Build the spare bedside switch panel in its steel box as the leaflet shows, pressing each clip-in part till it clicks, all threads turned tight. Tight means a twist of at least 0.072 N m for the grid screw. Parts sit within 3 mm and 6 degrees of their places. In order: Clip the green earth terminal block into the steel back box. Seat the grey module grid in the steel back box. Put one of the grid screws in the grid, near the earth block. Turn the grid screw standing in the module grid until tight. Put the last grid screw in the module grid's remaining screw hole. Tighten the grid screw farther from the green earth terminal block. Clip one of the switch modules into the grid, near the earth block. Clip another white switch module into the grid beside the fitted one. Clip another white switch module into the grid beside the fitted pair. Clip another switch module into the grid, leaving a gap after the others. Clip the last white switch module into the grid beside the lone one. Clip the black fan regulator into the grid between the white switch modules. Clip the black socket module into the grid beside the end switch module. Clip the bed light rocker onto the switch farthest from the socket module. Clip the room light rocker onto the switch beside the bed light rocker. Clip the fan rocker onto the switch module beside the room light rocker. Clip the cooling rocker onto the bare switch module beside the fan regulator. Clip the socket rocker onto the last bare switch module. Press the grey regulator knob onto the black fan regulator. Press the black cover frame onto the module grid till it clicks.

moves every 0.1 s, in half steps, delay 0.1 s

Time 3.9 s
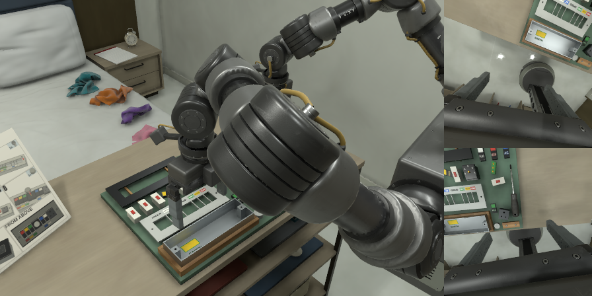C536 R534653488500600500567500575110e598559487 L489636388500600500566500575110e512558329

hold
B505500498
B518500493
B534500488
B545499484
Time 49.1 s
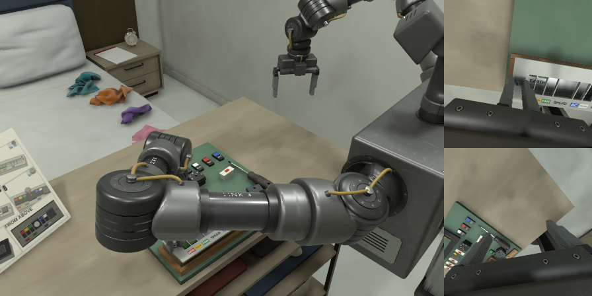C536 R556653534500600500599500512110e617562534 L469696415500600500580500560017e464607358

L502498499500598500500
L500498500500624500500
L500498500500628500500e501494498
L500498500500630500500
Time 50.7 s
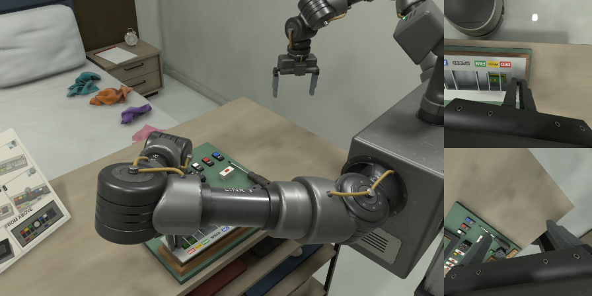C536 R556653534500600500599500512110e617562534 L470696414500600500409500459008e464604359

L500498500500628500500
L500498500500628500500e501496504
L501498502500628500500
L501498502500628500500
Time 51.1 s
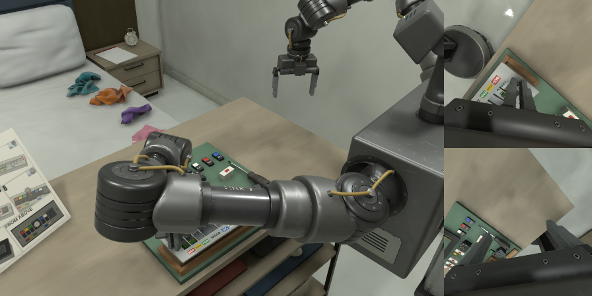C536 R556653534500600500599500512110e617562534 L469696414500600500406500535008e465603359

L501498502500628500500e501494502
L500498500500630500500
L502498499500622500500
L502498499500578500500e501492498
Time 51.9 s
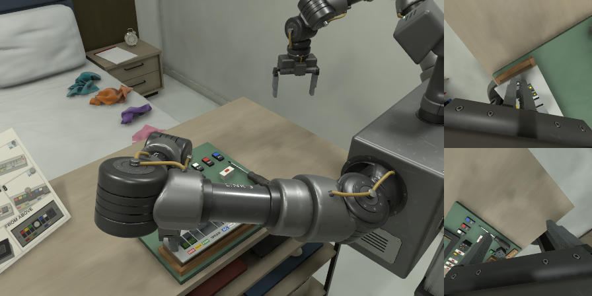C536 R556653534500600500599500512110e617562534 L469697414500600500504500600008e465602360

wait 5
L502496499500496500510
L502496499500484500509
L502496499500448500500
L500498500500410500500
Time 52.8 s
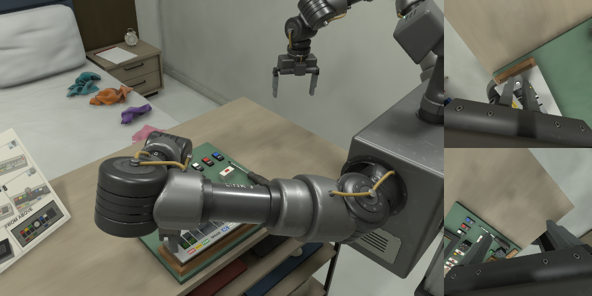C536 R556653534500600500599500512110e617562534 L470696415500600500502500600017e465602359

L500500500500388500500e499504498
L500500500500380500500
L500500500500380500500
L500500500500382500500e499502498
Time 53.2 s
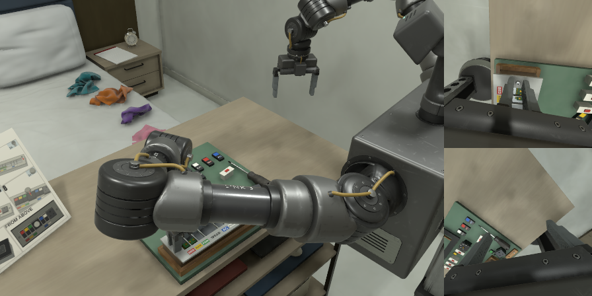C536 R556653534500600500599500512110e617562534 L469696414500600500435500576017e465603359

L500500500500382500500
L500500500500382500500
L502500499500382500500e499502498
L500500500500382500500
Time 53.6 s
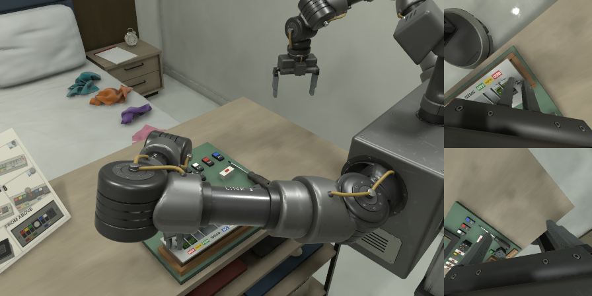C536 R556653534500600500599500512110e617562534 L469696415500600500401500514017e465604359

L500498500500382500500
L500500500500380500500
L500500500500380500500e500500500
L502500499500382500500
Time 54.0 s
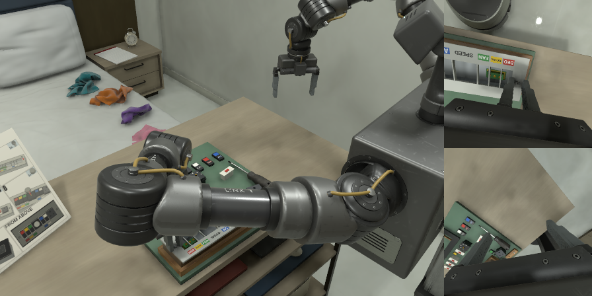C536 R556653534500600500599500512110e617562534 L469696415500600500430500429017e465605358

L500498500500382500500
L502500501500380500500
L500500500498382501500e499500502
L500500500500382500500
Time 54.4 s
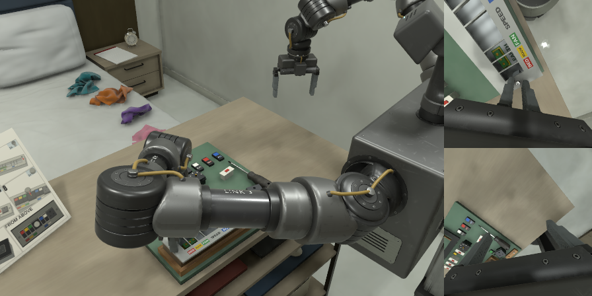C536 R556653534500600500599500512110e617562534 L470696414500600500495500400017e464606358

L500500500500382500500
L500500500500382500500e499500498
L500500500500380500500
L500500500500380500500
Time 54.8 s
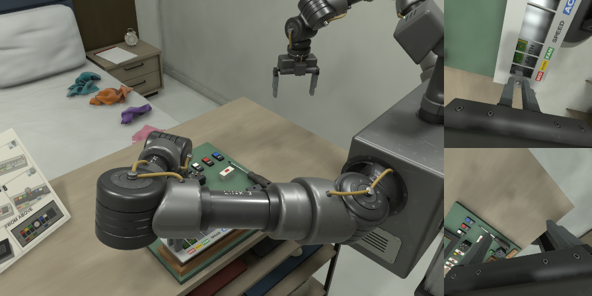C536 R556653534500600500599500512110e617562534 L470696414500600500577500436017e464606358

L502500499499382498500
L500500500499382498500e499498498
L500500500500382500500
L500498500500390500500
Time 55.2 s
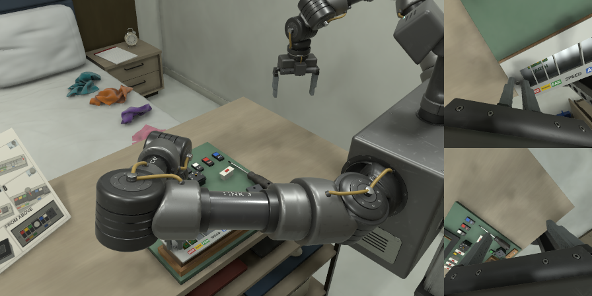C536 R556653534500600500599500512110e617562534 L470696414500600500599500514017e464607358

L502500499500426500500
hold
L500500500
hold
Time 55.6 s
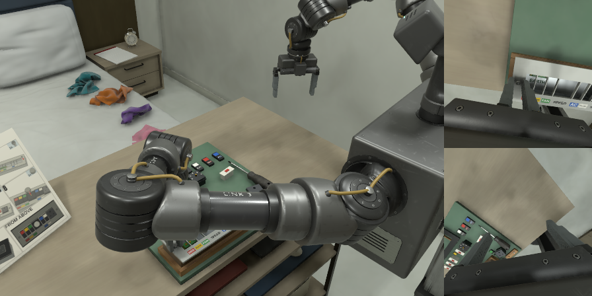C536 R556653534500600500599500512110e617562534 L470696414500600500578500562017e464607358

L500498500500500500500
L500500500500502500483
L500500500500506500500
L500500500500534500500
L500500500500578500500e501494502
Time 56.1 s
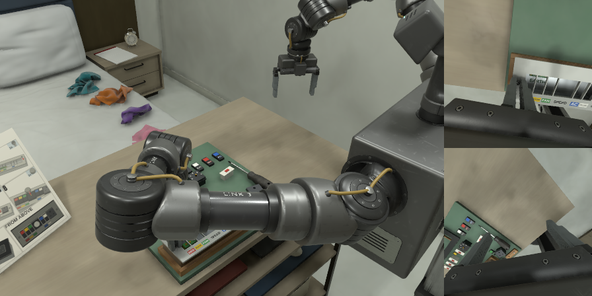C536 R556653534500600500599500512110e617562534 L470696415500600500580500561008e464607358

L500500500500614500500
L500500500500628500500
L500500500500630500500e501496502
L500500500500628500500
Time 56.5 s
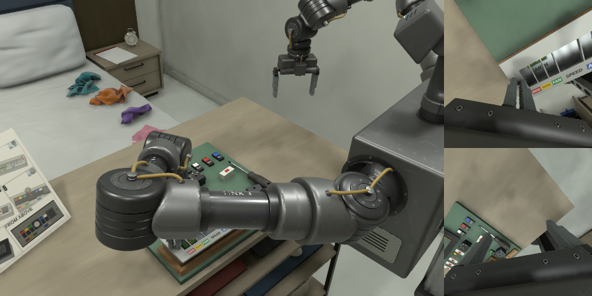C536 R556653534500600500599500512110e617562534 L470696414500600500599500486007e464607358

L500500500500628500500
L500500500500628500500e501496502
L500500500500628500500
L500500500500628500500e502488499
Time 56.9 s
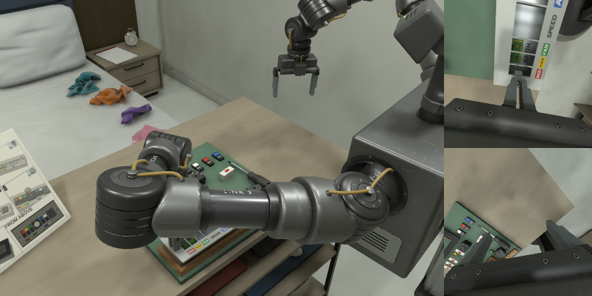C536 R556653534500600500599500512110e617562534 L470696414500600500560500420007e464606358

L500500500500628500500
L500500500500630500500
L500500500500630500500
L500500500502628499500e502494499
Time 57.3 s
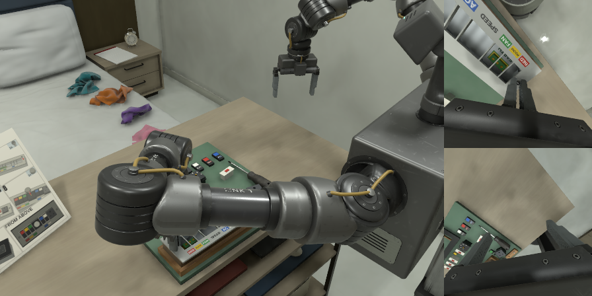C536 R556653534500600500599500512110e617562534 L470696414500600500465500406007e464605359

L500500500502628499500
L500500500500628500500
L500500500500628500500e501496502
L500500500500628500500
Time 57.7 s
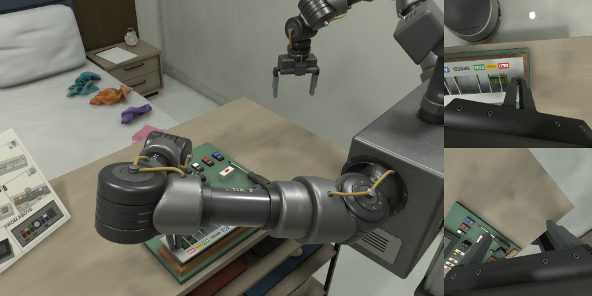C536 R556653534500600500599500512110e617562534 L470696414500600500409500459007e465604359

L500500500500628500500
L500500500500630500500e500494500
L500500500500628500500
L500500500500628500500
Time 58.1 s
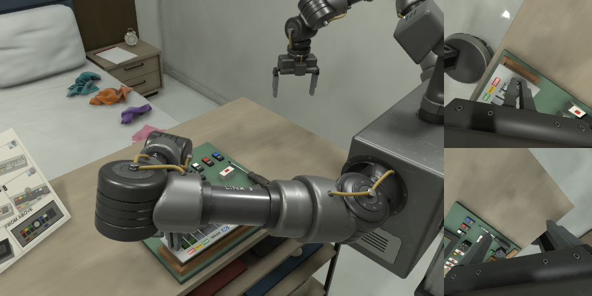C536 R556653534500600500599500512110e617562534 L470696414500600500417500555007e465603359

L500500500500628500500e501492498
L500500500500628500500
L500500500500602500500
L500500500500554500500
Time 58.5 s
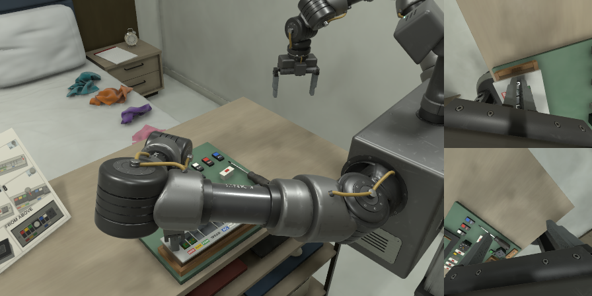C536 R556653534500600500599500512110e617562534 L470696414500600500480500598007e465602359

hold
hold
hold
hold
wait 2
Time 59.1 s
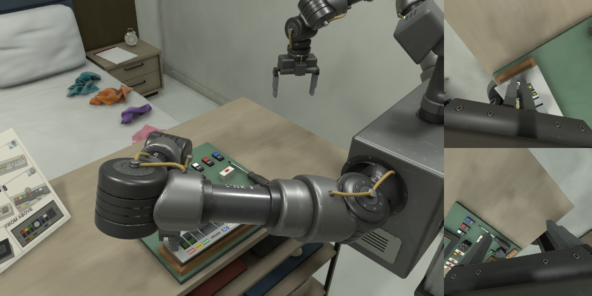C536 R556653534500600500599500512110e617562534 L470696414500600500504500600007e465602359

hold
L500500500500496500510
L500500500500484500509
L500500500500446500500
L500500500500404500500e500500500
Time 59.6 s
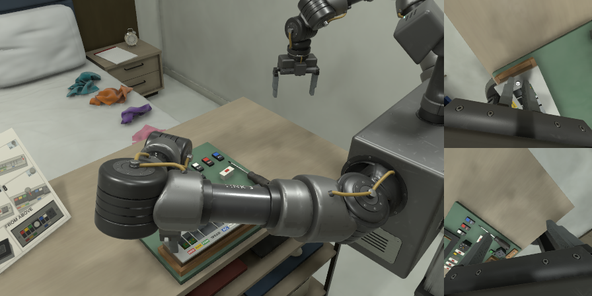C536 R556653534500600500599500512110e617562534 L469696414500600500496500600017e465602359

L502500499500380500500
L502500499500374500500
L500500500500372500500e499502496
L500500500500372500500
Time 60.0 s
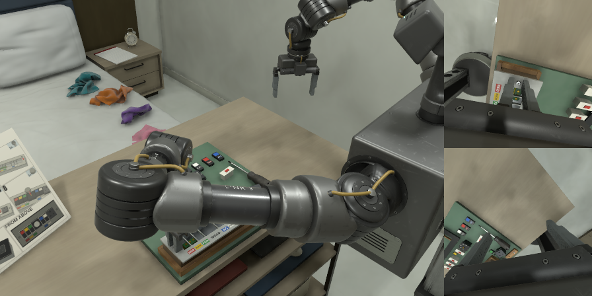C536 R556653534500600500599500512110e617562534 L470696414500600500424500565016e465603359

L501498502500374500500
L502500499500372500500e499504498
L500500500500374500500
L500500500500372500500
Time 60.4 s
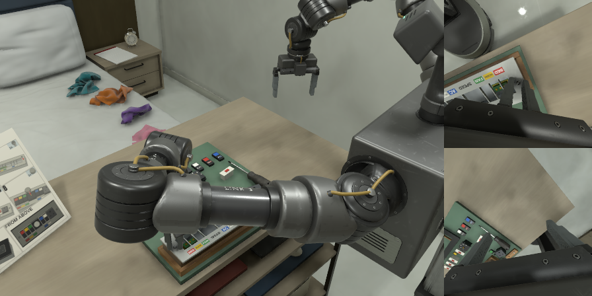C536 R556653534500600500599500512110e617562534 L470696414500600500402500482016e465604359

L500500500500374500500e499502498
L500500500500374500500
L500498500500374500500
L500500500500374500500e500504500
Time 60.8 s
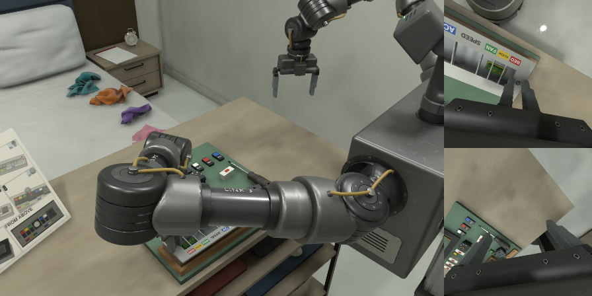C536 R556653534500600500599500512110e617562534 L470696414500600500452500412016e465604358

L500500500500372500500
L500500500500374500500
L502500499500374500500e500500500
L500500500500374500500
